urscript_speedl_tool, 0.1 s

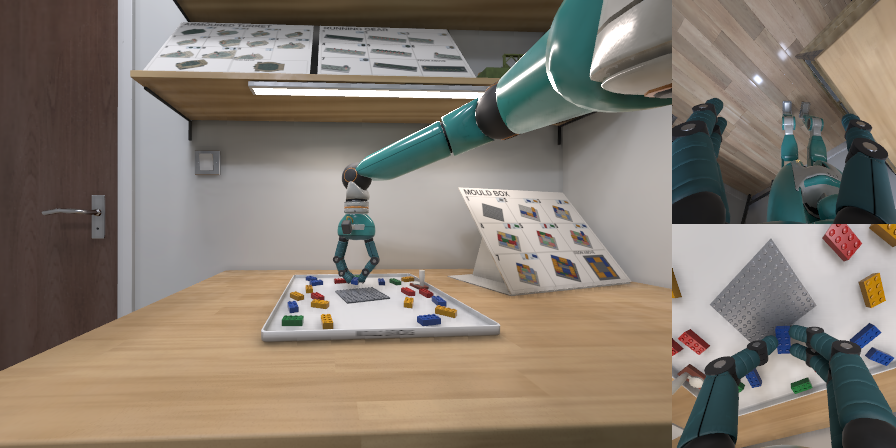R 47 123 534, -1 100 -1, -95 -1 32, 12, tips 0 -15 145, 12 13 147, -12 14 146. L -377 -59 59, 0 100 0, 70 0 72, 126, tips 0 75 145, 12 -74 147, -12 -74 147. Base. Head -46 0. Camera 160, 0 0 100, 100 0 0

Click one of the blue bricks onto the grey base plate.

speedl(in_tool([0.092, 0.044, 0.004, 0.04, 0.05, -1.37]), a=5) # right
rq_move(255) # right
set_thumb([0.000, 0.000, 0.000]) # right
set_index([0.000, 0.000, 0.000]) # right
set_middle([0.000, 0.000, 0.000]) # right
speedl(in_tool([0.000, 0.000, 0.000, 0.00, 0.00, 0.00]), a=5) # left
rq_move(0) # left
set_thumb([0.000, 0.000, 0.000]) # left
set_index([0.000, 0.000, 0.000]) # left
set_middle([0.000, 0.000, 0.000]) # left
set_base([0.000, 0.000, 0.00])
set_head([0.00, 0.00])
